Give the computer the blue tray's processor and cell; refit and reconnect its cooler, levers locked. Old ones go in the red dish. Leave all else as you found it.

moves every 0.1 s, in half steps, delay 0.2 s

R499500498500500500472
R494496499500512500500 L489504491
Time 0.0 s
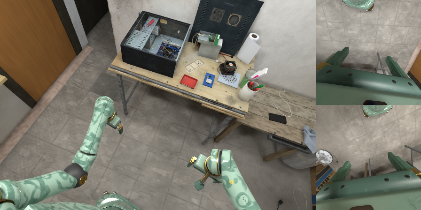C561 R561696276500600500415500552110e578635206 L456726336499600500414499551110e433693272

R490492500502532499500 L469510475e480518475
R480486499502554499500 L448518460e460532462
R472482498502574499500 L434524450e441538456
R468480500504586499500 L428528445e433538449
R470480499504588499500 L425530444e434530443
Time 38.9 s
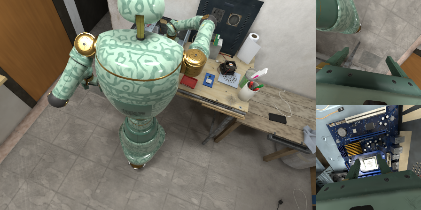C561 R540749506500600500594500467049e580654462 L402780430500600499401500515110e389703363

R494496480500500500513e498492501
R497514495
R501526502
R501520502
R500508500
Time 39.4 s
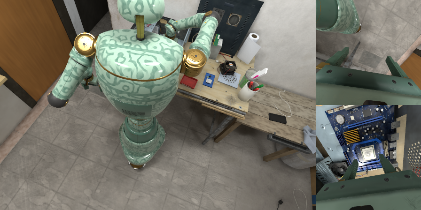C561 R537746499500600500594500467062e582649461 L402780430500600500401500515110e389703363

hold
hold
hold
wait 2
R500512500500500500483
R500526500e498526501
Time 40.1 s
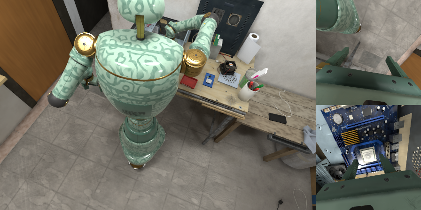C561 R537749499500600500594500467062e582651461 L402780430500600499401500515110e389703363

R499530498e502532499
R499522498e503526498
Re502514499
R502502499
hold
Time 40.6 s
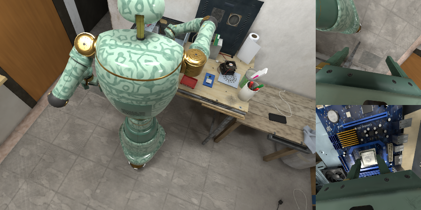C561 R537754499500600500594500467045e581656461 L402780430500600499401500515110e389703363

R500500500500500500460
R500500500500500500460
R500500500500500500466
hold
hold
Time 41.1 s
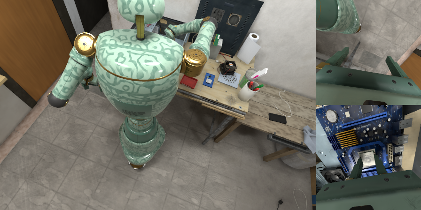C561 R538755499500600500594500467034e582657461 L402780430500600500401500515110e389703363

hold
R500488500
R500476500
R500470500
R499472498
hold
R500494500
hold
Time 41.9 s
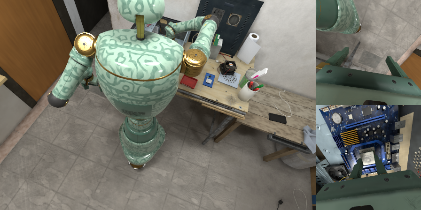C561 R537749499500600500594500467034e583653461 L402780430500600500401500515110e389703363

hold
R502474496
R504444495500502500500
R504414495
R508394490499504498500
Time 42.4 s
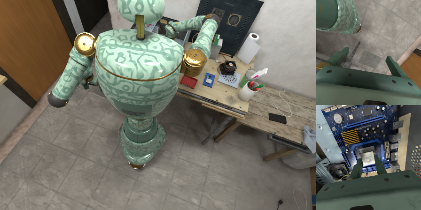C561 R538747499500600500594500467034e584651461 L402781430500600499401500515110e389703363

R515390475499504498500
R528398459499504498500
R547422434497506499500
R561448412498506501500
R569472399498506501500
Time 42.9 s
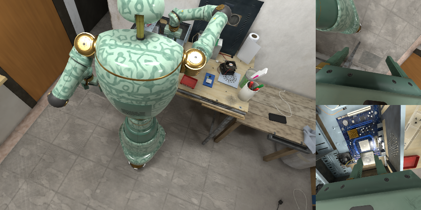C561 R541721494500600501593500464034e592634453 L402781430500600499401500515110e389703363

R571490395497504499500e584502411
R570508394497504499500e587536404
R570522396497504499500e586564395
R566544401497506499500e571580398
R560566410e556582401
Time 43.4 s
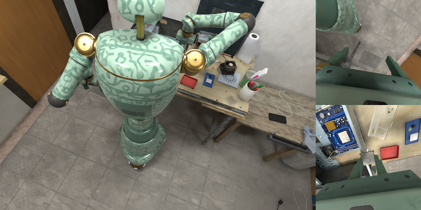C561 R559714469499600501591501459034e615632431 L402781430500600500401500515110e389703363

R548586428499504498500e537580419 Le500500500
R538602442e520572440
R532606454
R526602460502502499500
R516580474e501536487
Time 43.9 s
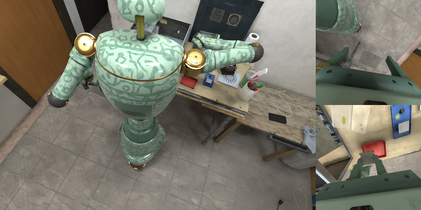C561 R573733448500600500590500456034e628653408 L402780430500600500401500515110e389703363

R508556487500502500500e499528498
R502528496e498514504
R500508500e499502503
Re502498499
hold
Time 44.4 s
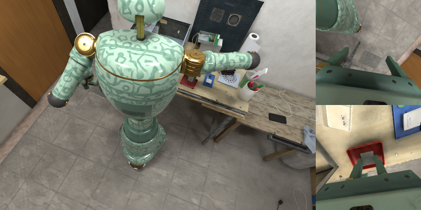C561 R578752441500600500589499455034e628661405 L402780430500600500401500515110e389703363

hold
hold
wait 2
R501518494
R503536491501498502500
R503538491
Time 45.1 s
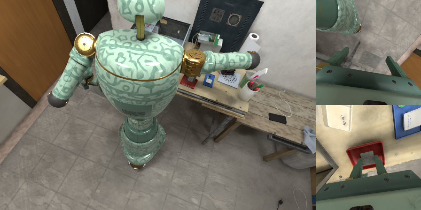C561 R578754441500600500589500455034e628661406 L402780430500600500401500515110e389703363

R501528494
R501514497
hold
hold
R500502500500500500514
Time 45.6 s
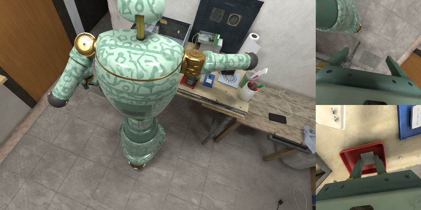C561 R578760440500600500590500455034e627664406 L402780430500600500401500515110e389703363

R500502500500500500509
R500498500
R500478500
R502458499500498500500
R512452499500486500500
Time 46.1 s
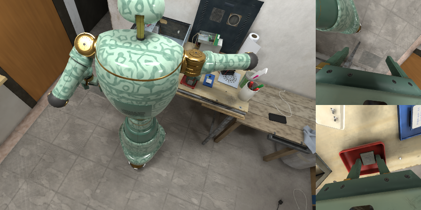C561 R578759440500600500590500455043e627664406 L402780430500600500401500515110e389703363

R523458501500470500503
R536472502500452500500
R545488505500438500500
R549496505500432500500
R549498505500430500500
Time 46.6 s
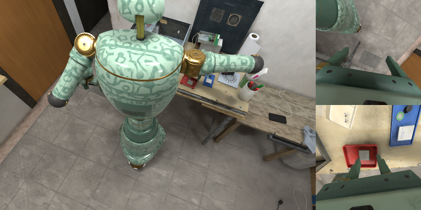C561 R584749440500600501598501481046e629659397 L402780430500600500401500515110e389703363

R549498505500430500500
R551498504500432500500
R551498504500432500500
R549498505500430500500
R549496505500430500500
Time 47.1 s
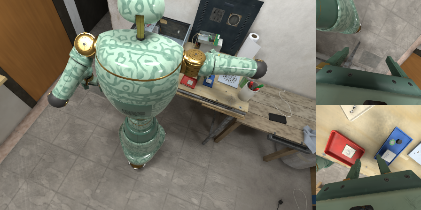C561 R598749442499600500590501544046e630658389 L402780430500600500401500515110e389703363

R549496505500432500500
R544500504500440500500
R537504504502448499500
R524510503502466499500
R513516501500482500500
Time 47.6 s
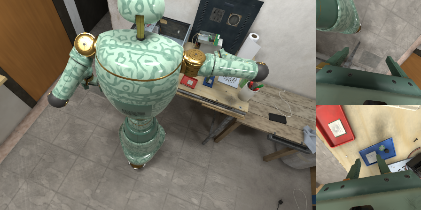C561 R610749443499600500549500587046e630657384 L402780430500600500401500515110e389703363

R504514499
hold
hold
hold
hold
hold
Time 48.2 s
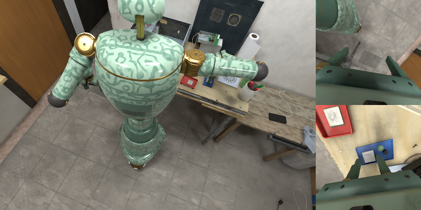C561 R613751443500600500538500593046e630658385 L402780430500600500401500515110e389703363

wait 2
R504512499500498500500
R507524500
R507526500
R504520499
R500510500
hold
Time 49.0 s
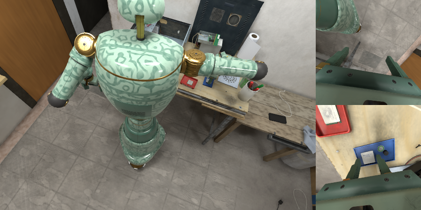C561 R614755443500600500537500593046e630658387 L402780430500600500401500515110e389703363

hold
R502500499500498500460
R502500499500498500460
R500500500500500500460
hold
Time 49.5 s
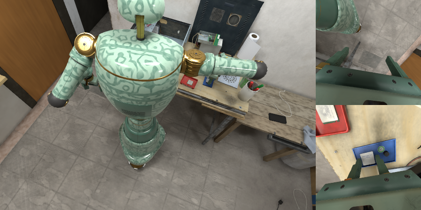C561 R614757443500600500536500593036e630658388 L402780430500600500401500515110e389703363

hold
hold
R500500500500500500514
R500500500500500500509
hold
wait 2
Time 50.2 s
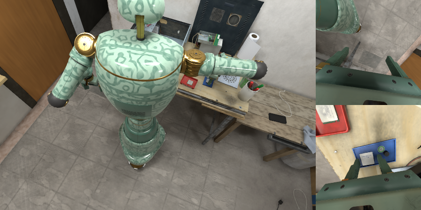C561 R614757443500600500536500593045e630658388 L402780430500600500401500515110e389703363

R500498500
R500498500500500500460
R500498500500500500460
R499500498500500500490
R500500500500500500490
R500500500500500500490
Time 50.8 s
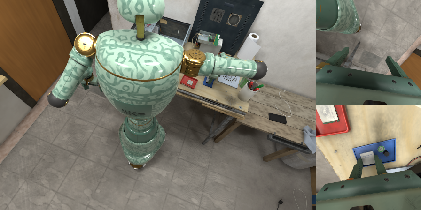C561 R614756443500600500536500593034e630658388 L402780430500600500401500515110e389703363

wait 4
R500480500
R500464500
R500472500
R499490498
hold
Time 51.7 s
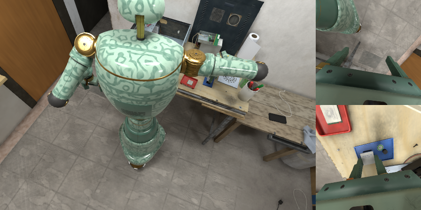C561 R614752443500600500537500593034e630658385 L402780430500600500401500515110e389703363

hold
R486484512500504500500
R468468524499510498500
R448450538499514498500
R435436547500518500500
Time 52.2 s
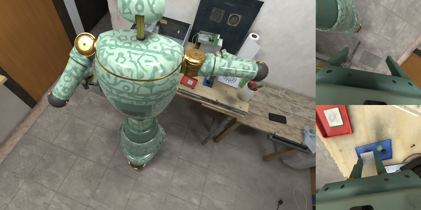C561 R612749445500600500539500592034e630657385 L403780430500600500401500515110e389703363

R429428552500520500500
R426428555500520500500
R423428558500522500500
R422428559500524500500e487476584
R419432558500528500500e479472592
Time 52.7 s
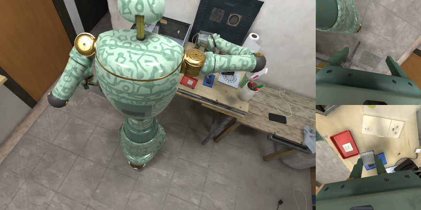C561 R594732458500600500554500584034e630656397 L402780430500600500401500515110e389703363

R415440561500532500500
R413452564500540500500
R408462568500546500500
R407476569501552502500
R405488570501558502500
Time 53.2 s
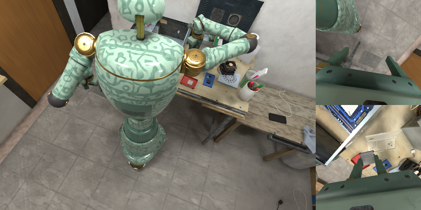C561 R571716475501600499578500563034e623650422 L402780430500600500401500515110e389703363

R405504570503564501500
R408520568502568499500
R420544560503564501500
R438568547503558501500
R461594532503548501500
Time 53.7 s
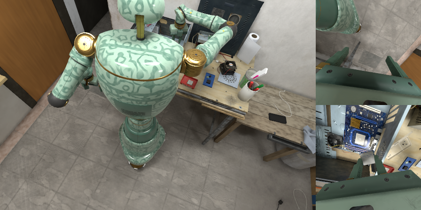C561 R546716493500600499599500510034e604652448 L402780430500600499401500515110e389703363

R480610516503540501500
R493614507503532501500
R498606504502526499500
R501584502502516499500
R503558501
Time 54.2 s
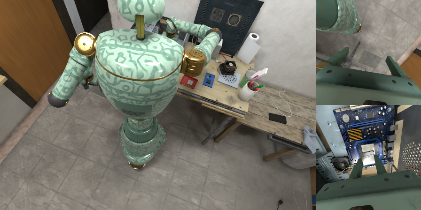C561 R537745499500600499595500469034e590672454 L402780430500600500401500515110e389703363

R504530499
hold
hold
R502500499500502500500
hold
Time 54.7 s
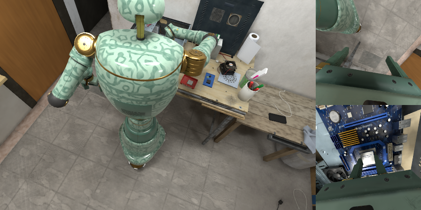C561 R537753499500600500594500467034e589677454 L402780430500600500401500515110e389702363

hold
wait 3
R502504499
R503508498
R502510499
R500508500
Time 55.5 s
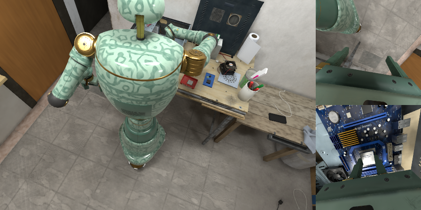C561 R538753499500600500594500466034e589677454 L402780430500600500401500515110e389703363

R500506500
R500504500
hold
hold
R500504500500500500514
R500504500500500500508
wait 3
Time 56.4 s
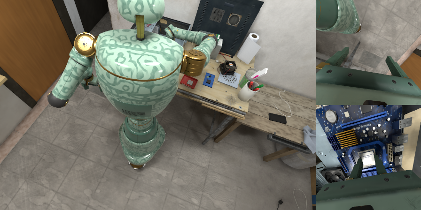C561 R538755499500600500594500466034e589678453 L402780430500600500401500515110e389703363

hold
hold
hold
R499478498500498500506
R499454498
R501434497
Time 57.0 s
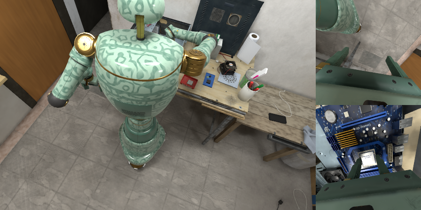C561 R538755499500600500594500466042e589677454 L402780430500600500401500515110e389703363

R499432491
R491450477
R488474465
R488498465
R491512472
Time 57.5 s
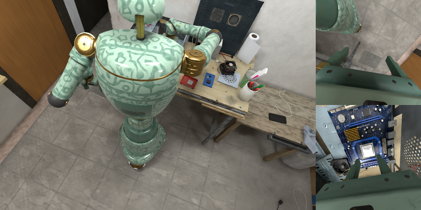C561 R537741497500600500594500467048e593670454 L402780430500600500401500515110e389702363

R498520494
R507522517
R512524535
R516526545
R516534545
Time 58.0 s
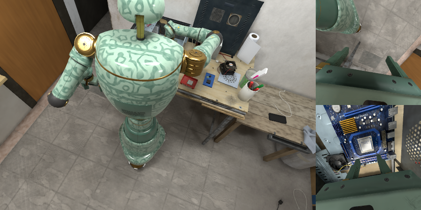C561 R536744493500600500594500467048e593672453 L402780430500600500401500515110e389703363

R514540539
R508538526
R506530515
R502516506
hold
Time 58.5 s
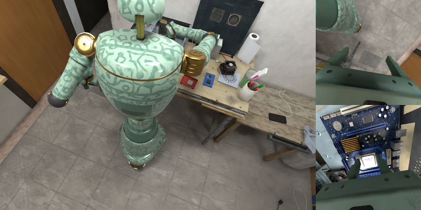C561 R539753503500600499594500467048e588676455 L402780430500600500401500515110e389703363

hold
R500478500501502502500
R499458503500506500500
R497456514500524500500
R495470525500544500479
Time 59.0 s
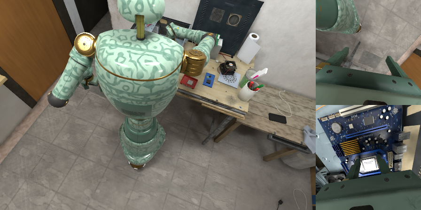C561 R540753504500600500594500466048e587677455 L402781430500600499401500515110e389703363

R495486535500560500500
R494496541500568500500
R492500542500572500500
R492500542500572500500
R492500542502572499500
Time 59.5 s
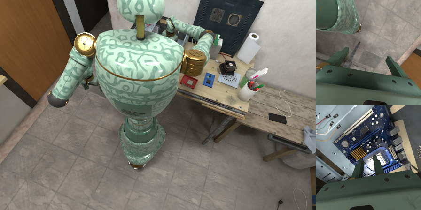C561 R539747512500600500572500430027e583675457 L402780430500600499401500515110e389703363

R492502542502572499500
R494502541500572500500
R494500541500572500500
R494502541502568499500
R493504536502560499500
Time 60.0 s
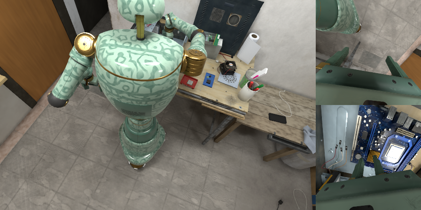C561 R537747523500600500511500401027e571677461 L402780430500600500401500515110e389703363

R494514523502540499500
R498520511502520499500
R501516504
hold
hold
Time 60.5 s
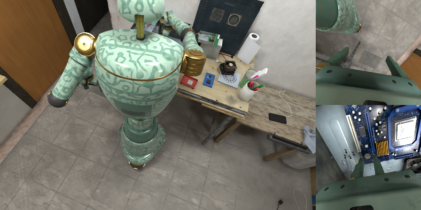C561 R535751530500600500466500406027e556678463 L402781430500600499401500515110e389703363

hold
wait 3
R501510502
R501522502
R499524498
R501518497500498500500
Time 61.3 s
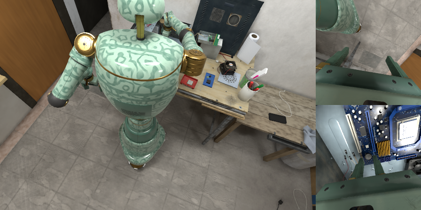C561 R536752531500600500466500406027e555678463 L402780430500600500401500515110e389703363

R502510499
hold
hold
R499500498500500500473
R500500500
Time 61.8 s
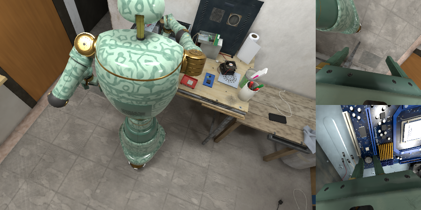C561 R536756530500600500467500406027e551680463 L402780430500600500401500515110e389703363

hold
hold
hold
hold
R500486500
R500474500
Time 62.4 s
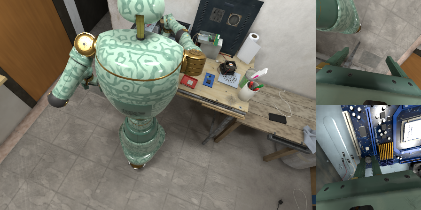C561 R536756531500600500467500406018e550679463 L402780430500600500401500515110e389703363

R502470499
R501474497
R500484500
hold
hold
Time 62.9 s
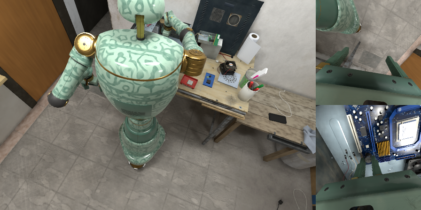C561 R536750531500600500467500406018e556678463 L402780430500600500401500515110e389703363

hold
R503476491
R506448484500502500500
R512420475
R515400468498502501500
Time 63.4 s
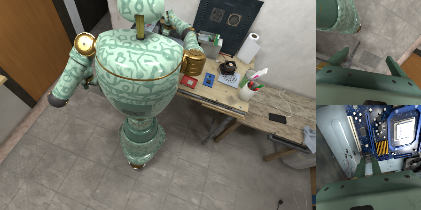C561 R536747530500600501467501406018e559677463 L402781430500600499401500515110e389703363

R518392456497502499500
R522396441497504499500
R532414422
R539436405497504499500
R543460393
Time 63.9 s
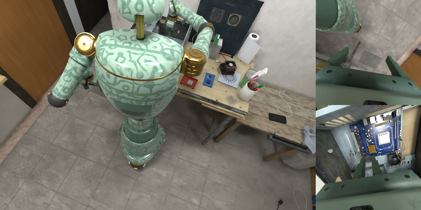C561 R542719516500600501464501407018e586664459 L402781430500600499401500515110e389702363

R546480386497504499500
R546492383
R546498383496502501500
R546500383496504501500
R546502383
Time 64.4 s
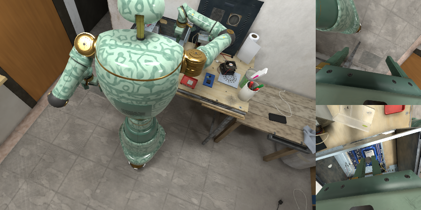C561 R552713490500600501462501408018e606662445 L402780430500600500401500515110e389703363

R546508383498502501500
R546518386498504501500
R542540396
R535562410499504498500
R524588433
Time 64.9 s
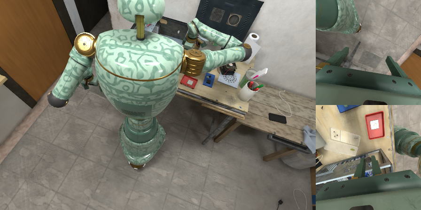C561 R566718457500600501459500409018e625663415 L402780430500600500401500515110e389702363

R517604454498502501500
R511610470498502501500
R508604480
R504580488502502499500
R501554494
